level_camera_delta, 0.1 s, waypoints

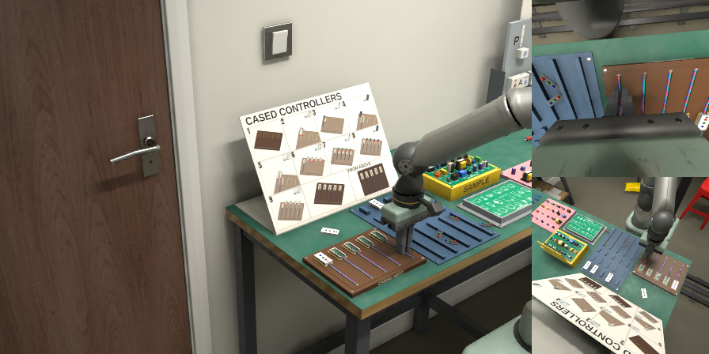R 296 835 1282, 0 100 1, -82 0 -58, 5. Camera 857, -1 45 89, 100 2 0

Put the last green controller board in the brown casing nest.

R501500500501501500511
